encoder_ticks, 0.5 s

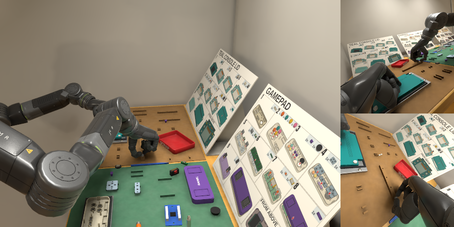R joints 53 30 -68 98 34 -67 42, 505 -59 8, 0 0 -100, 92 38 0, 0, tips 17 35 106, 19 55 108, 6 45 62, -10 43 56, -22 42 51. L joints 3 21 2 103 79 -57 -33, 446 161 25, 18 -63 -76, -77 39 -51, 0, tips 21 -44 80, 17 -50 125, 6 -43 74, -10 -40 66, -22 -39 60. Torso joints 332. Base. Camera 279 -889 538, 33 85 -41, 93 -36 -1
2651,2384,1276,3165,2438,1290,2526,0,17,35,106,19,55,108,6,45,62,-10,43,56,-22,42,51,2077,2286,2071,3222,2946,1400,1670,0,21,-44,80,17,-50,125,6,-43,74,-10,-40,66,-22,-39,60,332,0,0,2048

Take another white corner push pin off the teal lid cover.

2652,2384,1276,3164,2438,1291,2526,6,17,31,106,18,62,108,6,43,72,-10,40,64,-22,40,55,2077,2286,2069,3219,2942,1400,1668,0,21,-44,81,16,-55,125,6,-43,74,-10,-40,66,-22,-39,60,332,0,0,2048
